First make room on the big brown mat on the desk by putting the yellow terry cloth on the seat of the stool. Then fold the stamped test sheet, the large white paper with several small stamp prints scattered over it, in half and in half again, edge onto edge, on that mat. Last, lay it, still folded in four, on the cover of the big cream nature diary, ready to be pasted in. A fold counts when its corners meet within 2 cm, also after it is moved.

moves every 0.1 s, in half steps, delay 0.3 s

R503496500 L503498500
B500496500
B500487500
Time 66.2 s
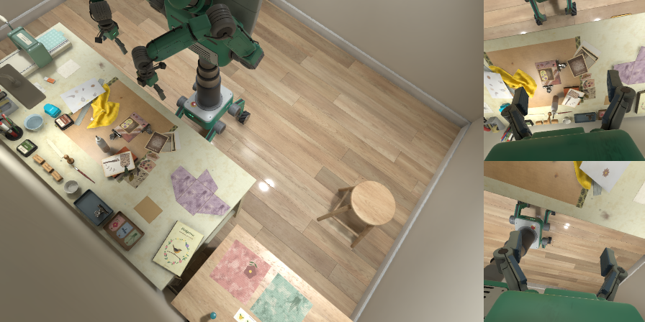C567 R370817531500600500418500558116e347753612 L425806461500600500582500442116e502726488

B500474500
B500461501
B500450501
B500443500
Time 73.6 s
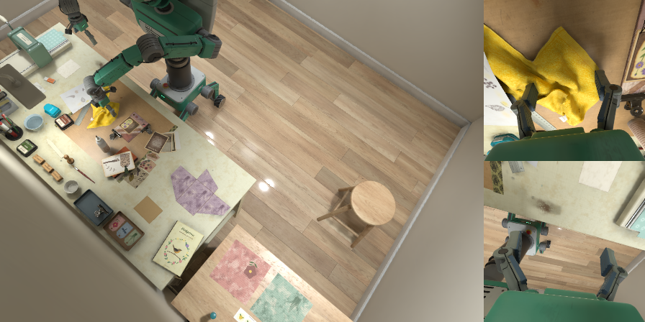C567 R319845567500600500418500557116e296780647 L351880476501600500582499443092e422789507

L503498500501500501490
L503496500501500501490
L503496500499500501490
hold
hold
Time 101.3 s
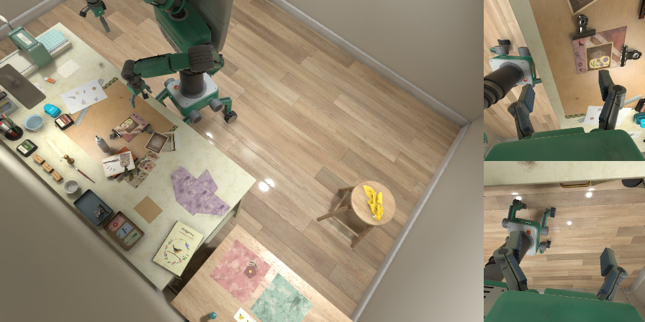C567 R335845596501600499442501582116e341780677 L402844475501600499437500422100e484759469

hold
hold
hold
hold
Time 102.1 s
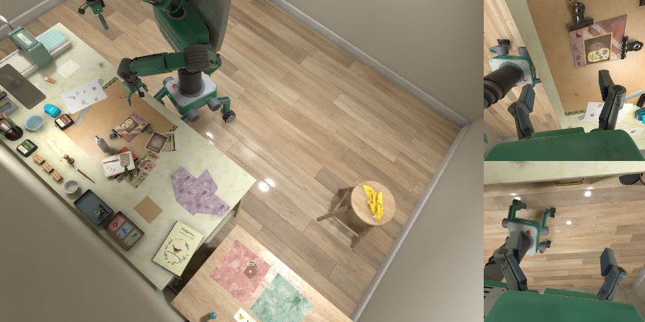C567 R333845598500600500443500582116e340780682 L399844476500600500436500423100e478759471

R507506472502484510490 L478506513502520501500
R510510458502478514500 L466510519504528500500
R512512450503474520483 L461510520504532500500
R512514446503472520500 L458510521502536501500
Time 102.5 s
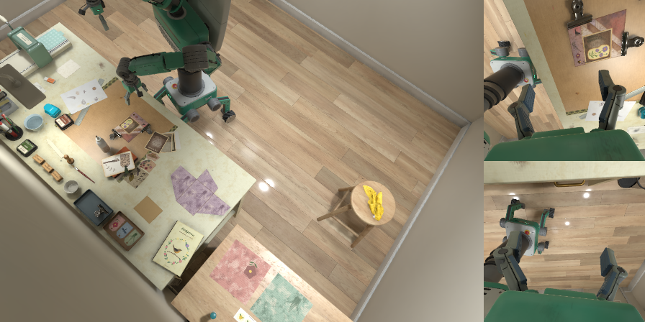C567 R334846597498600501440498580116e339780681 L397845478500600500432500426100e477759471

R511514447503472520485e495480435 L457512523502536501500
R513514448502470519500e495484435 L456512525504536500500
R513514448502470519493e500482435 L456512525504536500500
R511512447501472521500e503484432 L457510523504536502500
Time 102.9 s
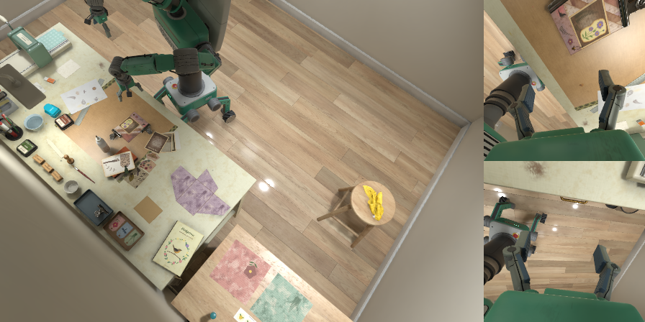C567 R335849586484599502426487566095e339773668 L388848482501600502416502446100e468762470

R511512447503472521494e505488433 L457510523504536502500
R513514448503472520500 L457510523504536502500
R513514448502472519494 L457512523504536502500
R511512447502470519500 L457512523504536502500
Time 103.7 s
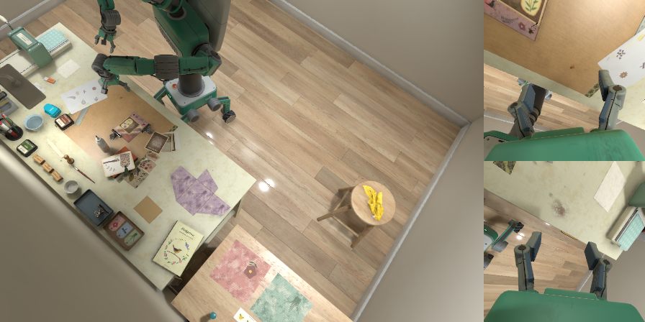C567 R340856562456590493413460528069e342766638 L368854492503600507400503499100e446773470

R511512447503470520493e515506440 L457512523504536502500
R513514448503472520500e517508441 L456512525502536501500
R513514448502472519494e516510443 L456512525502536501500
R513512448502470519500e516510447 L458510526504536502500
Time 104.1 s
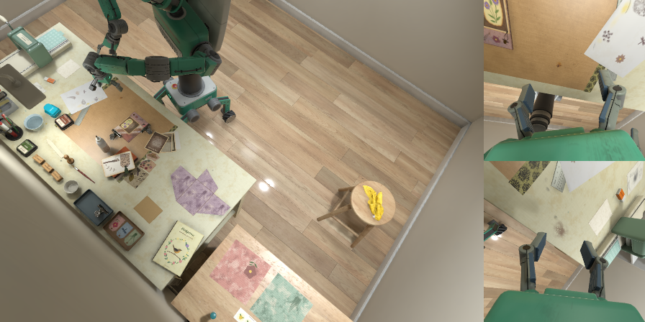C567 R342860550446583484416446508056e345766625 L358857497506600508403504526100e436779473

R513512448503470520494e516514447 L457510523504536502500
R513514448503470520500 L457510523502536501500
R510514449502472519493 L456512525502536501500
R510512449502472519500 L456512525504536500500
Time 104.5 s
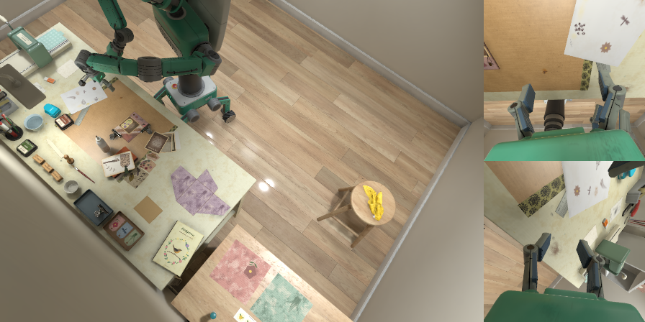C567 R344864539439575474425435488043e349768612 L348860502508599508414502552100e425787477

R512512450502472519496 L457510523504534500500
R511510456503476517500 L465508520502528501500
R510506467502480514500 L475506519501522503500
R506502483 L487502509501514503500
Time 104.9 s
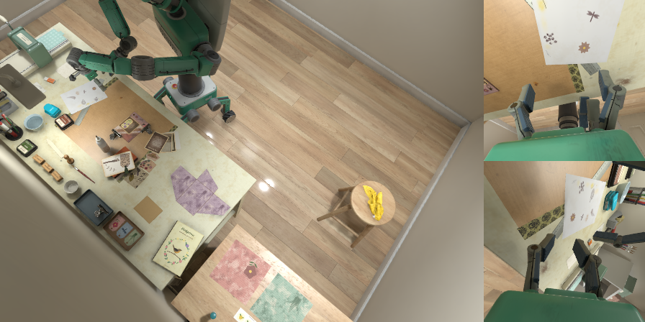C567 R346867527436566462440425472030e354771601 L337863507511599509432501573100e415795485

L496498503500504500500
hold
hold
hold
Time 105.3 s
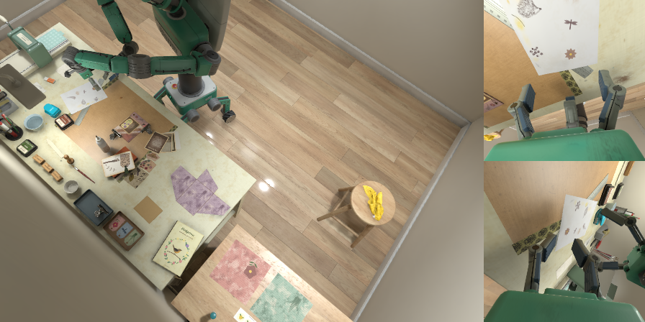C567 R348869521435562455450421465030e357773595 L332865510511599508443500582100e410801491

L503498499
R501494503 L502498501
hold
hold
hold
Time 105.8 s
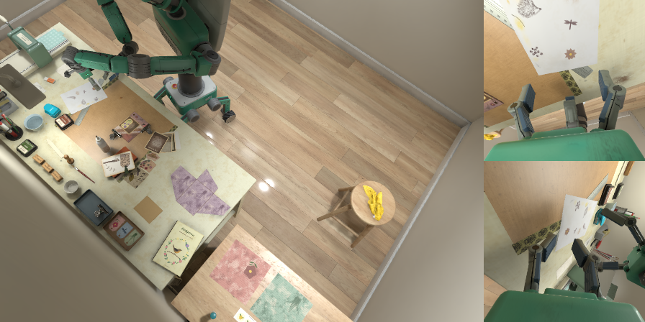C567 R348869521435562455450421465030e357773595 L332865510512599508443500582100e410801491

R492508498497498505500 L503522504
R480520494494498508500e483528485 L503548508
R478526491494498508500 L500566509
R479524494494500508500 L501566507e488544496
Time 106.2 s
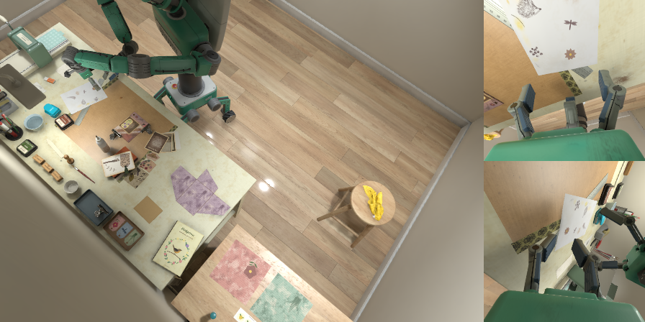C567 R348869521435562455449421465030e357772595 L332865510512599508443500582100e410801492

R488512496495500506500 L504550506499500502500
L504530502
L502512501
hold
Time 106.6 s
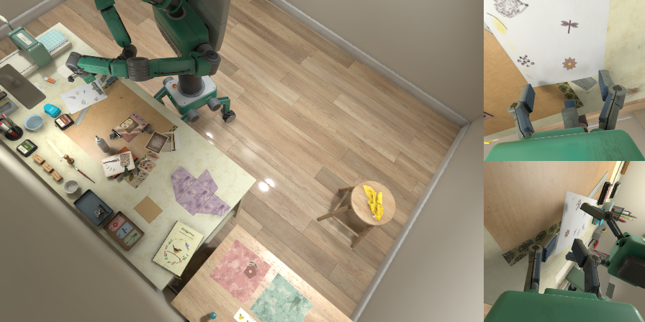C567 R343874519432556452454417468030e354778592 L332878512512599508443500582100e408808491

hold
R502498501
L503500499
hold
L502502501
hold
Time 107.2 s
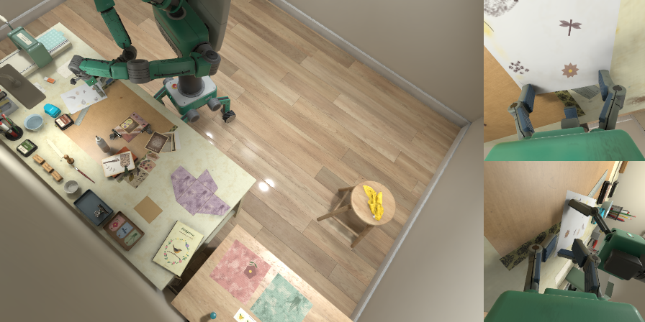C567 R343875519432554451456416469030e354779591 L332882512511599508443500582100e407810490

L503504499
L502504501500500500492
L502502501
L502502501500500500490
hold
L503500499
L504504500501500498490
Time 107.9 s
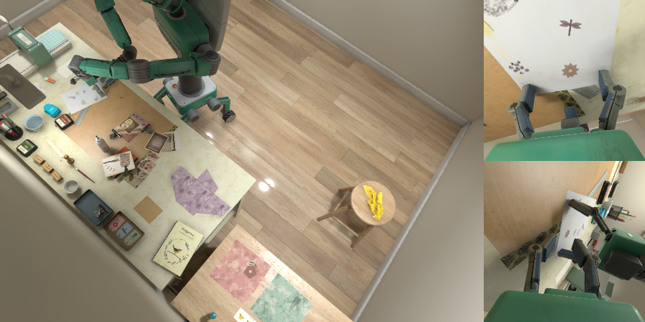C567 R343875519432554451456416469030e354779591 L332882512511599508443500582100e407810490

hold
L504506502501500498497
L502504501
hold
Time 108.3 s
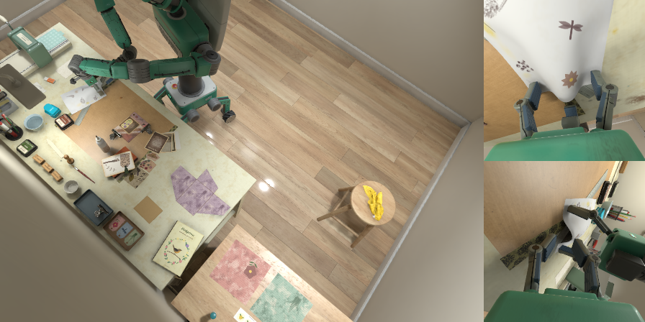C567 R343875519432554451456416469030e354779591 L332882512511599508442500582082e408809490

hold
L504504502
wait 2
R493498496
R486500493
R479500489
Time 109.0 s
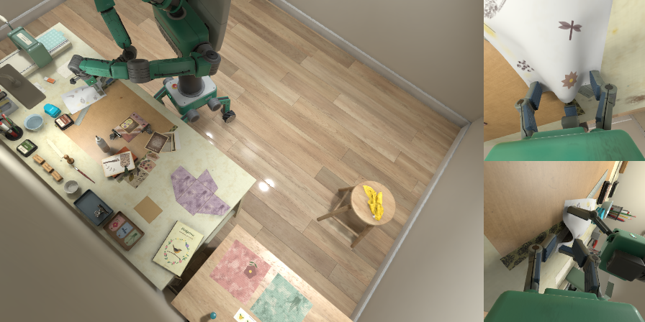C567 R343875519432554451456416469030e354779591 L332881512511599508442500582080e407809491

R476498486502500501500
R472498484
R475498483
R480498486
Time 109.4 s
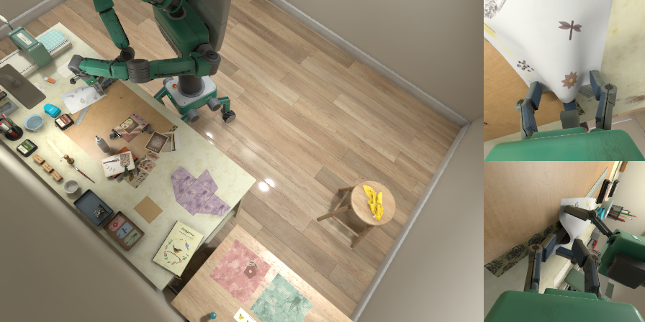C567 R339875517432554451456416469030e353780591 L332881512511599508442500582080e407809491

R485496490
R492496494
hold
hold
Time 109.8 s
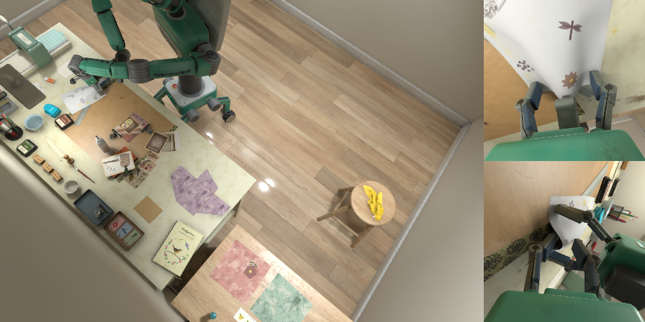C567 R334875514432555452456416468030e352781591 L332881512511599508442500582080e407809491

R501498503500500500470
hold
hold
hold
hold
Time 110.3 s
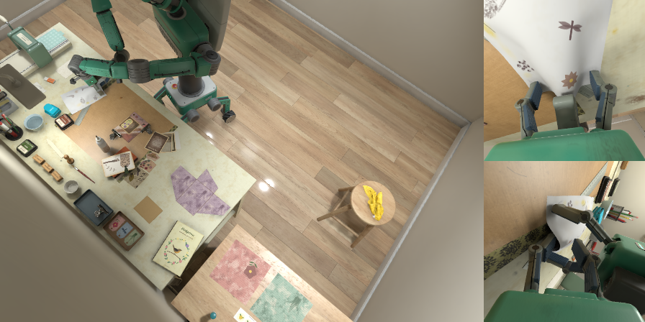C567 R333875513432555452456416468030e352781591 L332881512511599508442500582080e407809490

hold
hold
hold
L502498501500502500511
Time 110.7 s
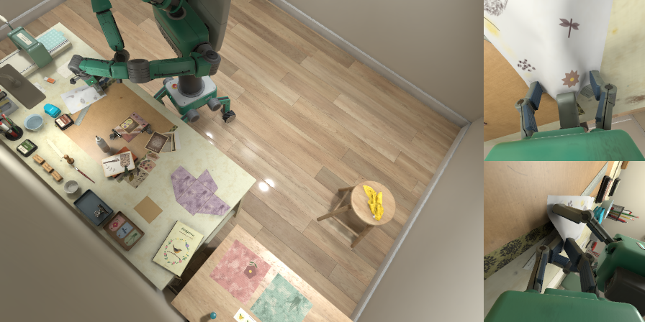C567 R333875513432555452456416468002e352781591 L332881512511599508442500582080e407809490

L497476496
R502496501 L493452492500500500521
L488436492
L489438495
L495460497
hold
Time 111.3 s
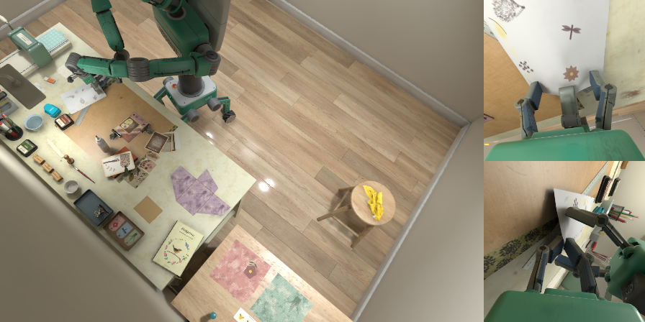C567 R333875513432555452456416468002e352781591 L331875511511599508443500582083e408808491

hold
hold
hold
hold
hold
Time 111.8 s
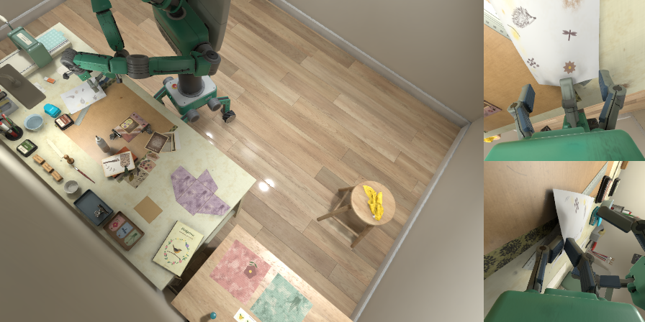C567 R333875513432555452456416468002e352781591 L329869510511599508443500582101e407805494

hold
L502496501
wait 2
L521482486
L539466468
R503496499 L554452451
R503494499 L561452446500498500493e551462436
R504476502505494496500 L553460453500488500500
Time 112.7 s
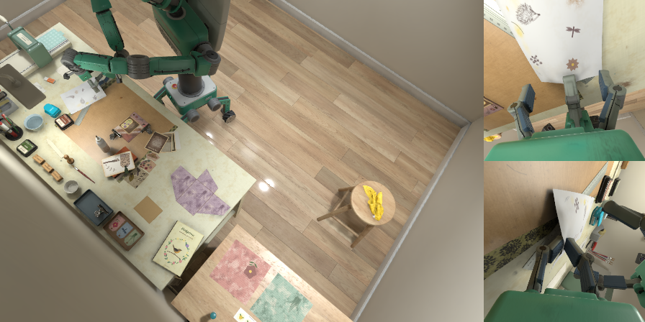C567 R333875513432555452456416468002e352781591 L331866508511599508443500582101e408804492

R504452505507486490500 L539474468500476500484
R504430509511478488500e492450568 L525484481498468499500
R504418511514474485500e499444578 L520486488499466497490
R500418513515472483500 L517488488498466499500
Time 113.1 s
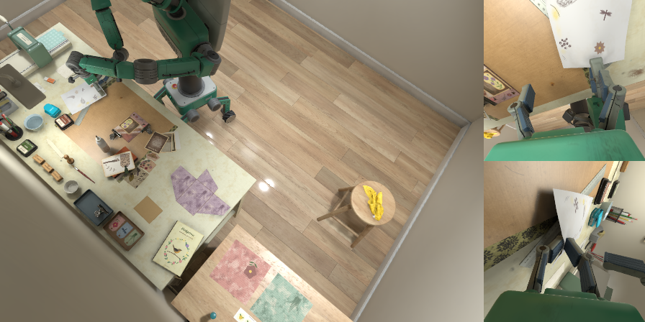C567 R333872513434557451455418465002e352779593 L343858497510599508438500578095e419794479

R498426517514470485500 L518488487497464501492
R498446517513468493500 L519490485500464500500
R498464513511466496500 L519490485500464500491
R496474512512466499500 L519492485498464499500
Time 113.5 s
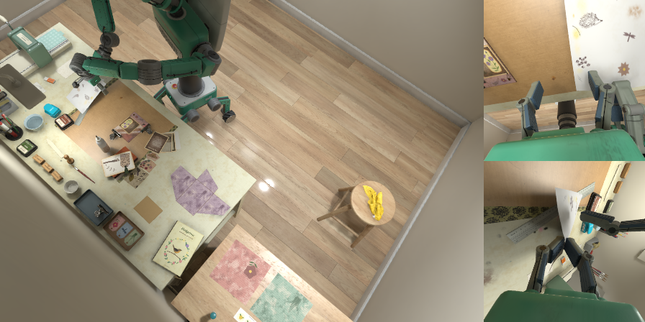C567 R333856516452569446455428448002e353767609 L347856494508599509420501560072e425790475

R495474513511466501500 L518492487498464499492
R495474513511466501500 L520490488498466499500
R495476515513464500500 L520490488499466502491
R494476517513464500500 L519490485499464502500
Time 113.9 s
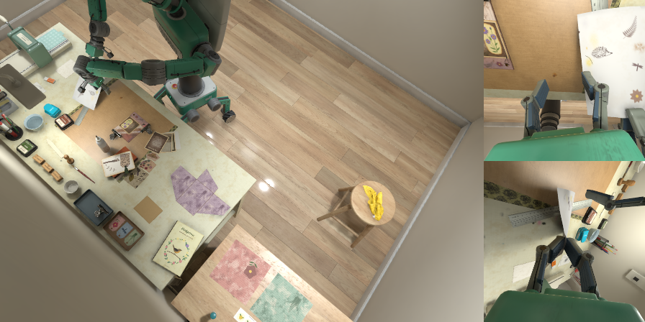C567 R333848518468575442468434432002e353761620 L351854490505599511406501535054e430786473

R495476518512464499500 L518492487498464499492
R495476518512464499500 L521490486498464499500e518492491
R494476517511466501500 L521490486500464500491
R494476517511466501500 L519490485500464500500
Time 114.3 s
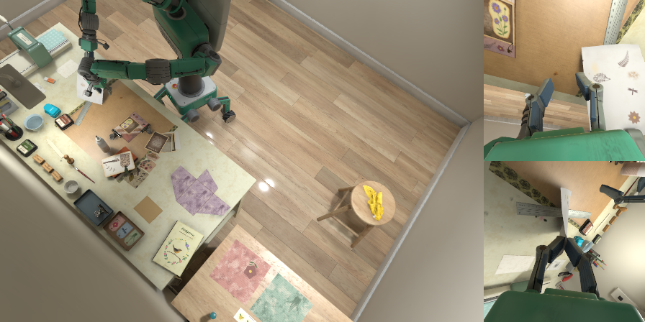C567 R331843521483580443487441420002e342768631 L355853487502599511400501508037e436781471

R495474518511464501500 L519492485498466499492
R495476518512464499500 L520490488497466501500
R495476518512466499500 L521492486497464501494
R495476518512466499500 L520490483499464502500
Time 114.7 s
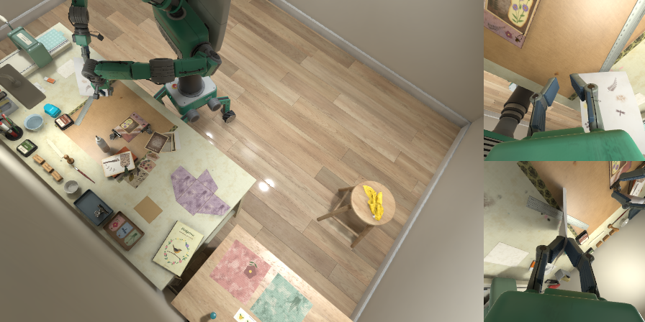C567 R329838525498585447509448415002e333777637 L358852484499599510402501481019e441778469

R495474518511464501500 L519490485500466500494
R495476515511464501500 L517492488498472499500
R495476515512466499500 L513494491498478499500
R495480513511472501500 L509496496500488500500
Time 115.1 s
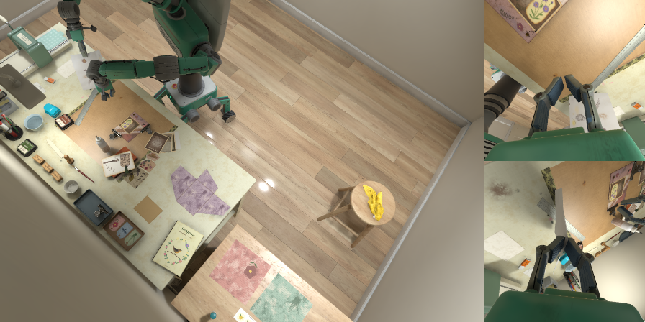C567 R328833529511589456531455416002e329783638 L362850480496600508411500455002e446774469

R496484512508478502500 L504496500500496500500
R501490507504488500500 L502496501
hold
hold
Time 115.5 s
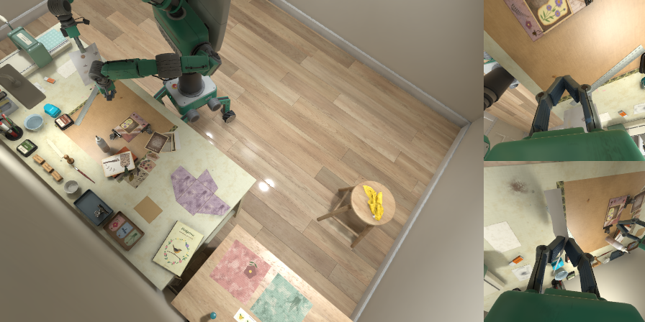C567 R326829532520592467550461422002e328785634 L364850479495600507418500443000e449771470

hold
R502496501 B499499503
B497497514
B494495531
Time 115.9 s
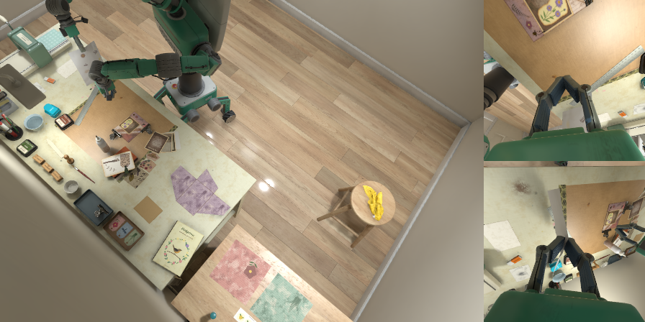C567 R326828533522593469552462424002e328785633 L364850479495600507418500443000e449771470

B491493547
B488492557
B488492561
B489492557
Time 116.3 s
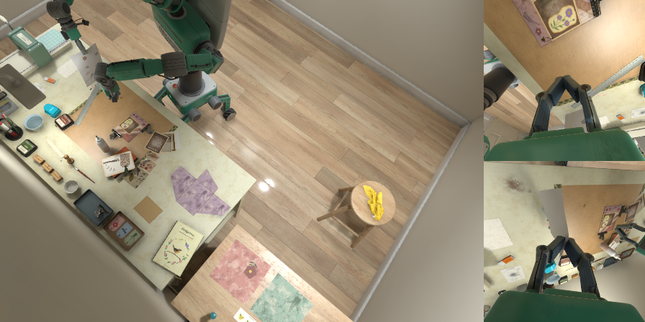C567 R330828527524592470557462427002e327785629 L372850476495600507421500438000e455771472

B491493547
B493496532
hold
hold
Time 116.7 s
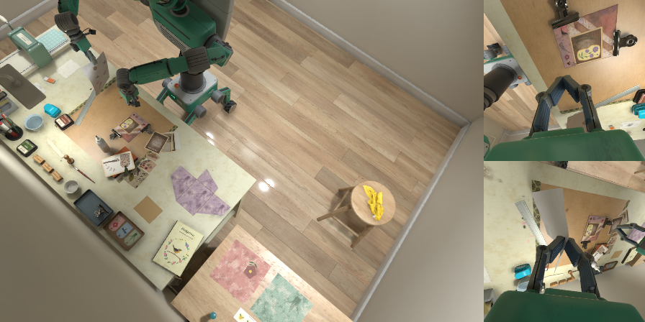C567 R346828513528593475569462438002e324785612 L395850469493600506433500425000e477771480

hold
R501498501
hold
hold
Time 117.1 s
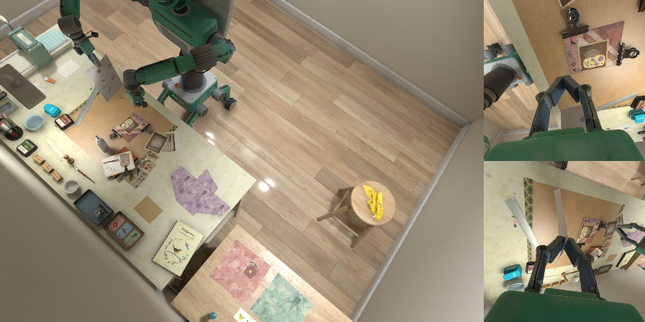C567 R349828510529593476571462441002e324785607 L400850469493600506436500423000e484771484

hold
hold
hold
hold
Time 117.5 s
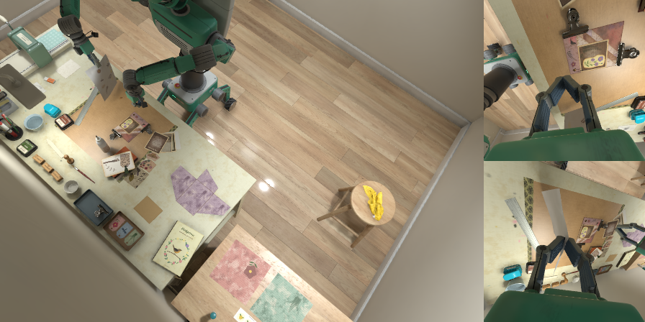C567 R349828510529593476571462441002e323785607 L400850469493600506436500423000e484771484

hold
hold
hold
hold
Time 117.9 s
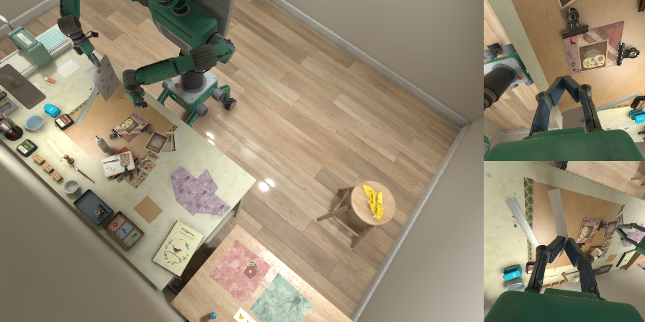C567 R349828510529593476571462441002e323785607 L400850469493600506436500423000e484771484

hold
hold
hold
hold
hold
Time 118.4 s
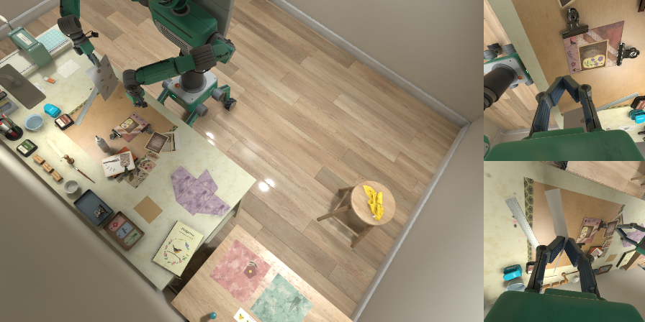C567 R349828510529593476571462441002e323785607 L400850469493600506436500423000e484771484

hold
hold
hold
R510498495506504505500
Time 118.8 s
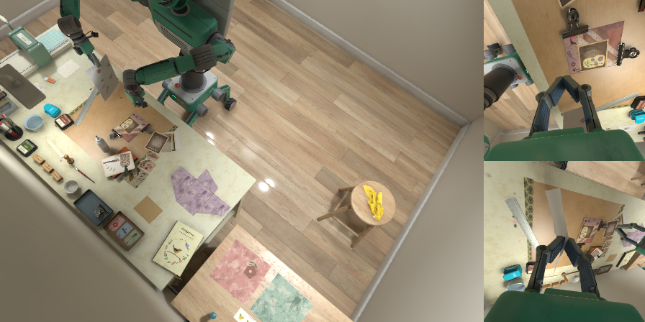C567 R349828510529593476571462441002e323785607 L400850469493600506436500423000e484771484

R521498489512508514500
R533498482516512521500
R536498479518514522500
R532498480518512519500
R525498485513510515500
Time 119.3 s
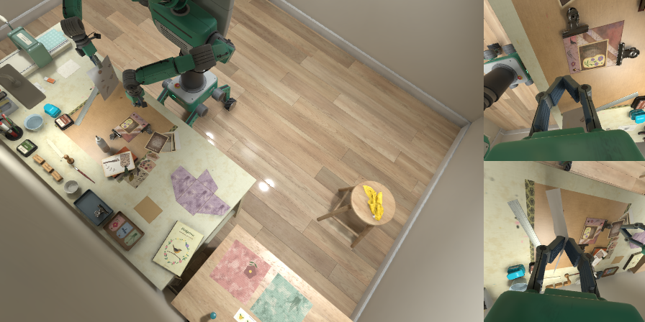C567 R351829508522595480571470436002e327783604 L400850469493600506436500423000e484771484

R515498492507506510500
hold
hold
hold
